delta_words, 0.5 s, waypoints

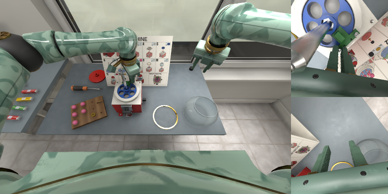R 262 333 359, 11 98 19, 87 0 -50, 42. L -73 405 342, -2 100 -1, -50 0 87, 7. Base. Head 0 60. Camera 558, 0 86 50, 100 0 0

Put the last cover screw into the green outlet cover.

R right 0 L right 0 open 15 B500500500
